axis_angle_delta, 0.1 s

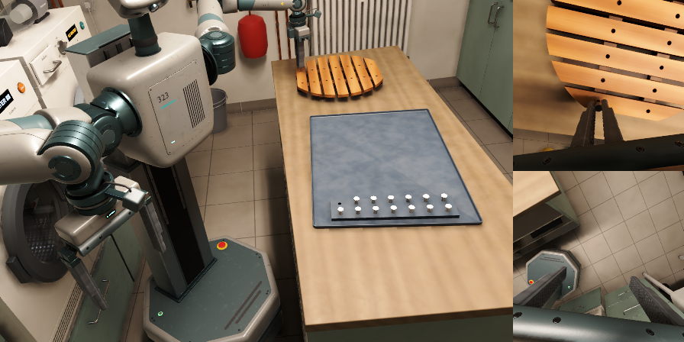R 402 -450 243, 0 0 -100, 0 -100 0, 128. L 48 770 71, 0 0 -100, 79 -62 0, 14. Base. Camera 901 -672 791, -51 62 -60, 82 56 -12

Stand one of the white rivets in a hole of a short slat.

right position: 0.0 0.0 0.0
left position: 0.0 0.0 -0.9; rotation: 0.46 -0.88 -0.11 0.1; gripper: 0.0
base: 0.0 0.0 0.0
